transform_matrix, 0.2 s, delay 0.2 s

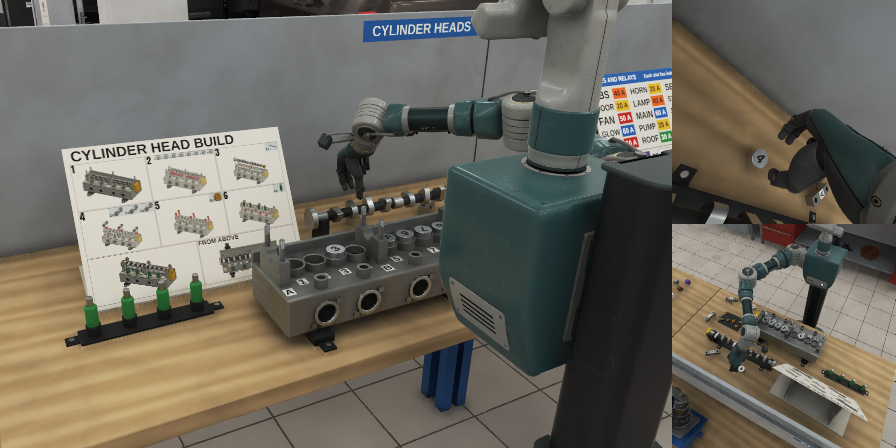R 747 -133 90, -1 -16 -99, 100 -9 1, 46, tips 15 16 124, 24 77 125, 6 77 125, -10 40 66, -22 39 59. Base. Camera -462 587 640, 79 -44 -42, -48 -88 3
matrix: 0.090 0.996 -0.009 0.747 0.983 -0.090 -0.162 -0.133 -0.163 0.005 -0.987 0.090; gripper: 0.046; thumb: 0.015 0.016 0.124; index: 0.024 0.077 0.125; middle: 0.006 0.077 0.125; ring: -0.010 0.040 0.066; little: -0.022 0.039 0.059
base: 0.000 0.000 0.000

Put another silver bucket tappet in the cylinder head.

matrix: 0.090 0.996 -0.010 0.746 0.983 -0.090 -0.163 -0.134 -0.163 0.004 -0.987 0.043; thumb: 0.015 0.015 0.124; little: -0.021 0.039 0.059
